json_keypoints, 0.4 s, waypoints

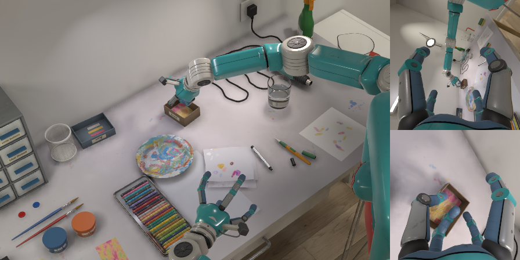R 691 -464 70, 45 -31 -84, -58 -81 -2, 47, tips 0 -28 124, 74 0 121, 0 32 124, 3 0 109. L 461 76 294, -33 -94 -7, -84 33 -42, 117, tips 0 65 124, 65 0 124, 0 -65 124, -65 0 124. Camera 362 917 1403, 14 -68 -72, -99 -14 -6
{"right": {"points": [636.7, -427.1, 170.1, 710.6, -437.1, 70.3, 671.8, -491.3, 69.3], "thumb": [0.0, -27.8, 123.7], "index": [74.2, 0.0, 120.8], "middle": [0.0, 32.2, 123.9], "ring": [2.6, 0.0, 109.3]}, "left": {"points": [501.4, 189.0, 302.1, 403.6, 98.7, 264.9, 519.1, 53.5, 322.9], "thumb": [0.0, 65.2, 123.6], "index": [65.2, 0.0, 123.7], "middle": [0.0, -65.2, 123.7], "ring": [-65.2, 0.0, 123.7]}}

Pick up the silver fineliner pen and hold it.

{"right": {"points": [607.3, -407.4, 217.5, 672.3, -424.5, 115.3, 642.1, -460.1, 112.8], "thumb": [0.0, -19.3, 122.7], "index": [48.3, 0.0, 123.4], "middle": [0.0, 20.1, 123.5], "ring": [-19.7, 0.0, 123.5]}, "left": {"points": [501.0, 189.0, 302.4, 414.3, 94.4, 270.6, 507.6, 57.9, 317.6], "thumb": [0.0, 54.3, 123.5], "index": [47.9, 0.0, 123.5], "middle": [0.0, -47.9, 123.5], "ring": [-47.9, 0.0, 123.5]}}
